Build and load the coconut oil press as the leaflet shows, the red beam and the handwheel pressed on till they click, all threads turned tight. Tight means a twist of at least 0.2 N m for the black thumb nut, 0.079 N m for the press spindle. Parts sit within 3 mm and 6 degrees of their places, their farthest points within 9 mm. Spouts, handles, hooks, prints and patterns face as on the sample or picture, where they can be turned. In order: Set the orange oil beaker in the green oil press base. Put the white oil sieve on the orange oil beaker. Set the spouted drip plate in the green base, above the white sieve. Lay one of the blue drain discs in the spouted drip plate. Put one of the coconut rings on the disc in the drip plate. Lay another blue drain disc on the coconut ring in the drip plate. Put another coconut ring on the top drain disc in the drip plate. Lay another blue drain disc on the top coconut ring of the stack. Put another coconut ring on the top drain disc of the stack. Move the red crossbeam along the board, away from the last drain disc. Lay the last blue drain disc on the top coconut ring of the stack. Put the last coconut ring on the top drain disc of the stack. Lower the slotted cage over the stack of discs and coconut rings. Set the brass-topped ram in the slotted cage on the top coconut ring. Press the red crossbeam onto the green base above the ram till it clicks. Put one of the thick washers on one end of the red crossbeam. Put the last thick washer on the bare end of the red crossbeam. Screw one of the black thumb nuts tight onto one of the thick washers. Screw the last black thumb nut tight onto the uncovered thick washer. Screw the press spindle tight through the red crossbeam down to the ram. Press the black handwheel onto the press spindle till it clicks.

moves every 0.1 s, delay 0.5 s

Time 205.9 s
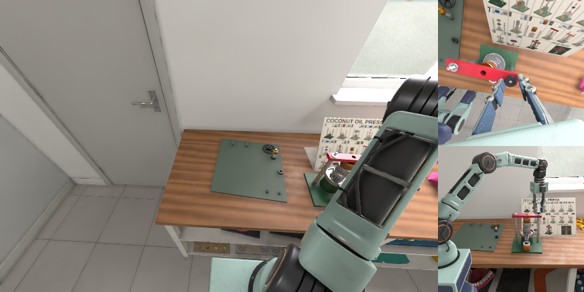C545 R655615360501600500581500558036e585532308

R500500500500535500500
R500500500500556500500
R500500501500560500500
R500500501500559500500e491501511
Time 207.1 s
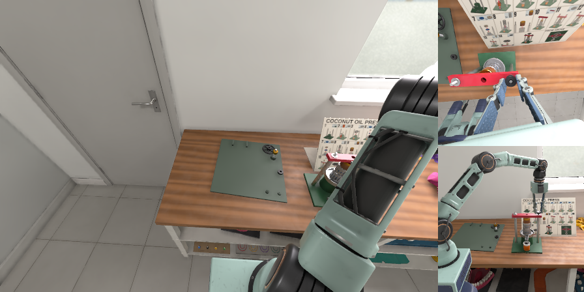C545 R655615360500600500599500490028e583533311

R501501501499559500500e493508511
R501501501500560499500
R501501501499560499500
R501501500499559499500
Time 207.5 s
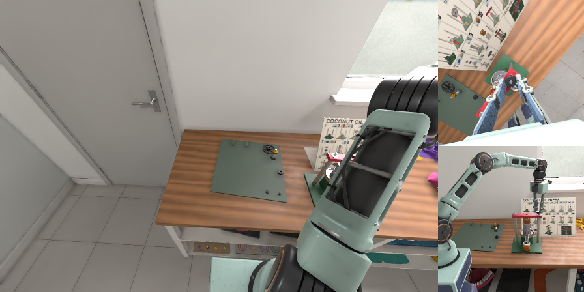C545 R655615360500600500554500416028e580534314

R501501500499560499500
R501501500499560500500
R501501500499560500500
R501501500499560500500
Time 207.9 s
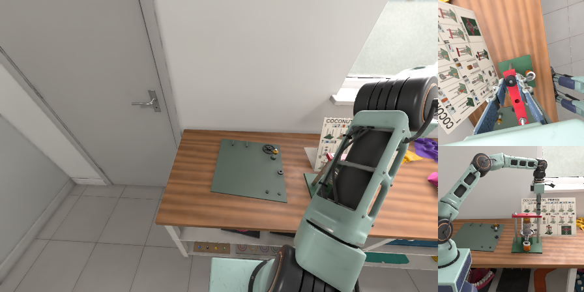C545 R655615360500600500470500405028e578537318

R501501499499555500500e496510509
R501500499499535500500
hold
R500500499500502500500
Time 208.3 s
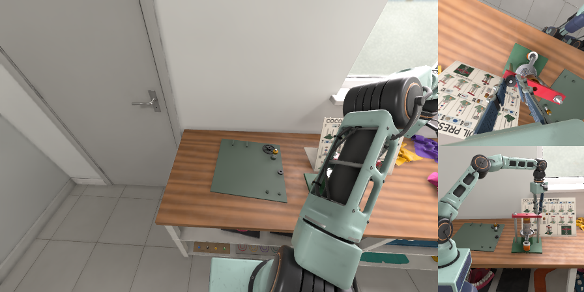C545 R655615360501600500407501463028e576539321

hold
hold
R500500499500475500510
R500500499500451500508
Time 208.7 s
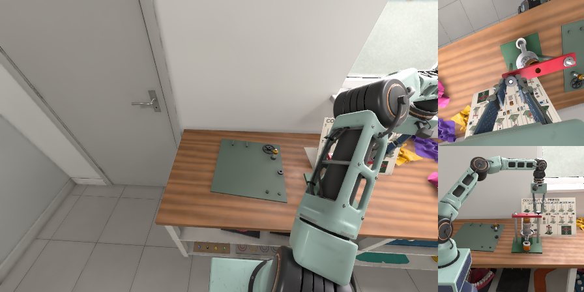C545 R655615360501600500401501515028e575541324

R501500499500442500500
R500500501500440500500
R500500501500440500500
R500500500500441500500e505496494
R500500500500441500500
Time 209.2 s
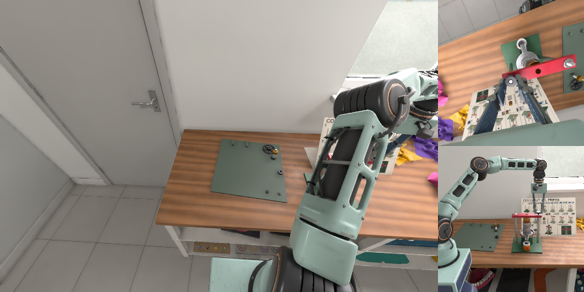C545 R655615360501600499400501491030e575540322

R500500500500441500500
R500499500500440500500
R500500500499441500500
R500500501499441500500
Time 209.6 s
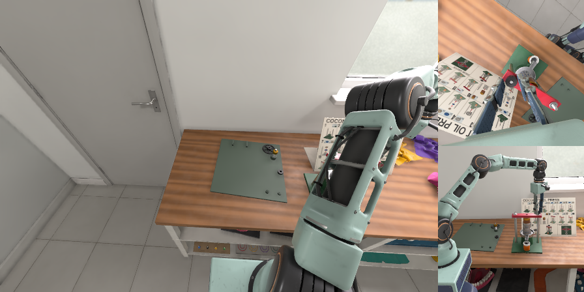C545 R655615360501600500444500417036e577537319

R500500500500440501500
R500500499500441501500
R500500500500441500500e504497494
R499500501500441500500
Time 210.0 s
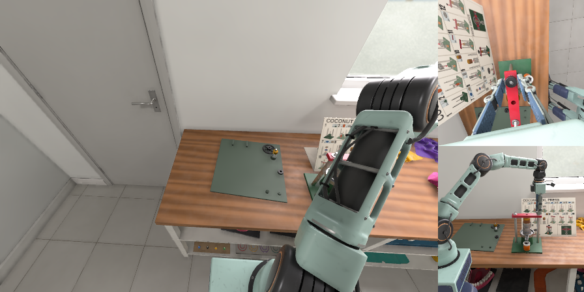C545 R655615360501600500529499404036e580535315

R499500500500440500500
R501500499500441500500
R501500500500440501500
R500500500500440501500
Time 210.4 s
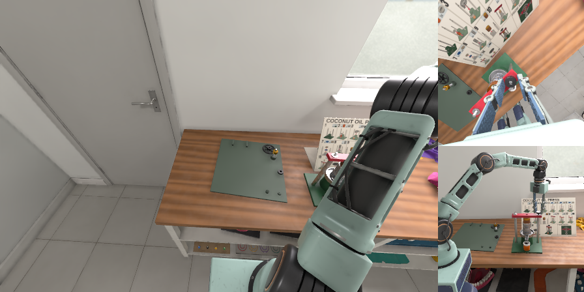C545 R655615360501600499593499462036e582533312

R500501500500450500483
R500500500500491499500
R500500500500534500500
R499500501500555500500
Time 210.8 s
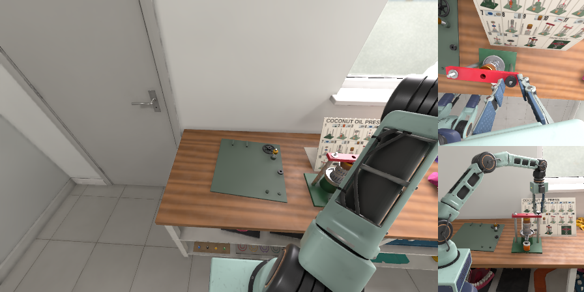C545 R655615360501600500587499549036e585532308

R500500501500560500500e491503511
R500500502500560500500
R500500502500560499500
R500500502500560499500
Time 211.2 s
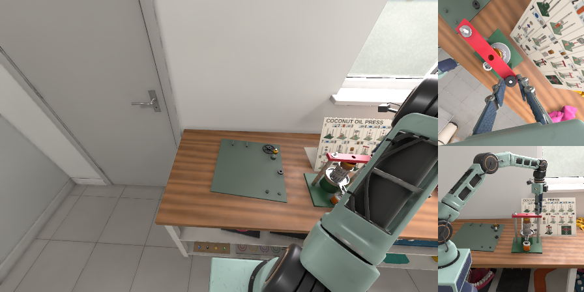C545 R655615360501600499562500578028e586532307

R501500502500560499500
R501500502500560499500
R501500502500560499500
R501500502500559499500
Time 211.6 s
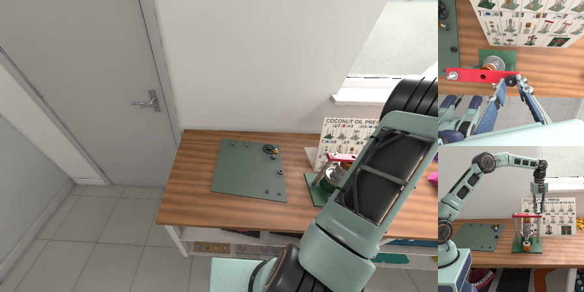C545 R655616360500600499600500502027e583533311

R502500501499559499500
R502500501499559499500
R502500501499560499500e493508511
R502500500499561499500
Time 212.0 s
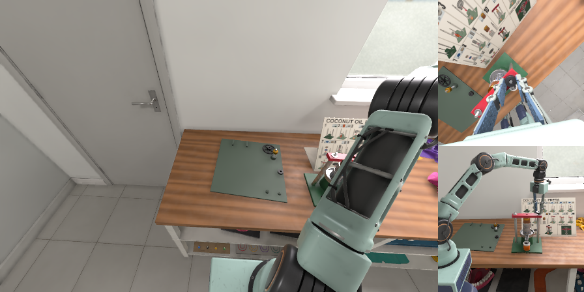C545 R655616360500600500564500423027e580534315

R502500500499561499500
R502500500499561499500
R501500500500562500500
R500500501500561499500
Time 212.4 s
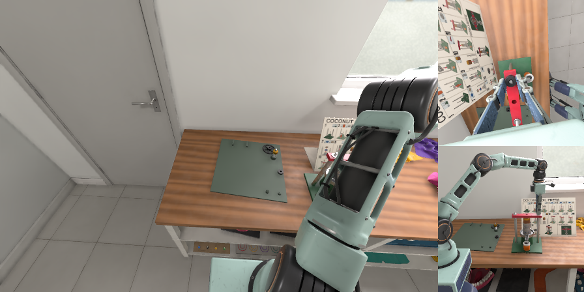C545 R655616360500600500482500402027e578537318

R500500502500558500500e495509509
R500500501500538500500
hold
hold
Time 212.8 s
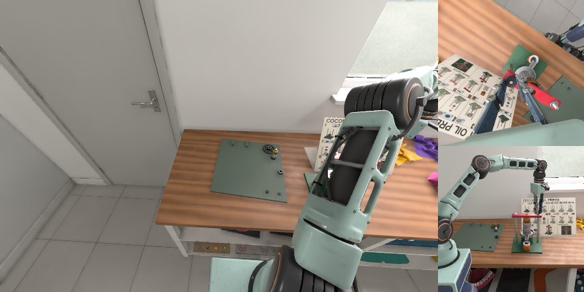C545 R655616360501600499413500451029e576539321

hold
R500500500500502500510
hold
hold
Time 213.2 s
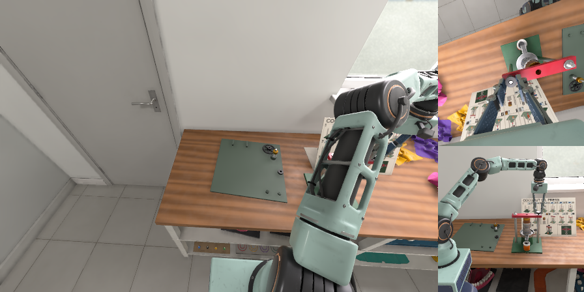C545 R655616360500600499401500514028e575542324

hold
R500497500
R500490500
R497482502500499500500
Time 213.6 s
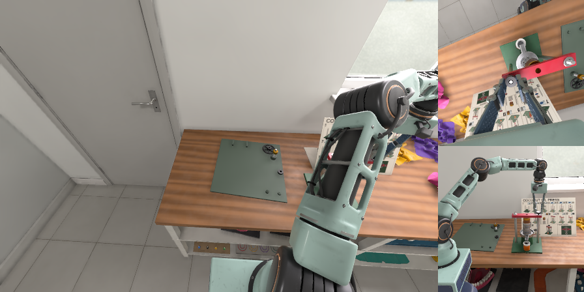C545 R655616360500600499401500515033e575542324

R490476506500497500500
R480476510500493500500
R470478514500486500500
R460486516500478500500
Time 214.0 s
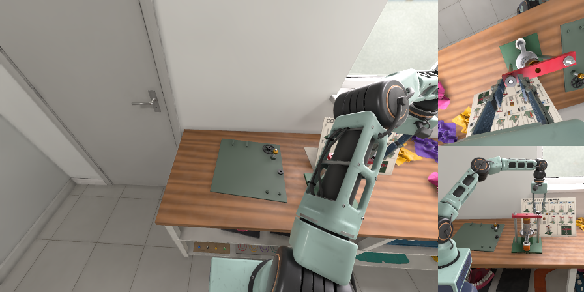C545 R655615360500600499401500516038e575541323

R452495517500470500500
R448504516500465500504
R447511515500464500500
R448518514499464500500
